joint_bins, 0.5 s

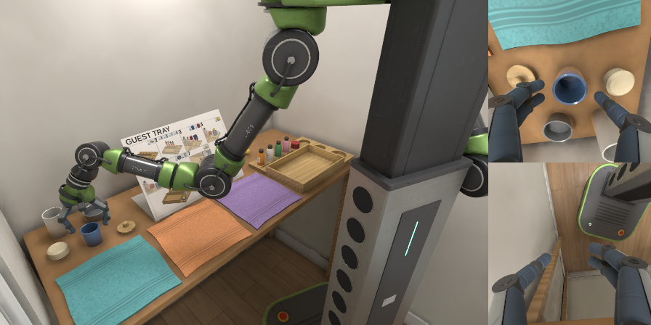R joints 9 -51 133 -38 -65 -108, 167 -296 -12, 0 0 -100, -34 94 0, 55, tips 0 -37 146, 12 36 147, -12 36 147. L joints 64 24 83 -21 -72 -147, 305 765 70, 0 0 -100, -12 99 0, 75, tips 0 46 145, 12 -45 146, -12 -45 147. Torso joints 638. Base. Camera -519 574 677, 81 -32 -50, -38 -93 -2

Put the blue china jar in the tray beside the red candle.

128 128 128 128 128 128 112 128 128 128 128 128 128 128 128 128 128 127 121 127 135 131 152 128 128 128 128 128 128 128 128 128 128 128 128 128
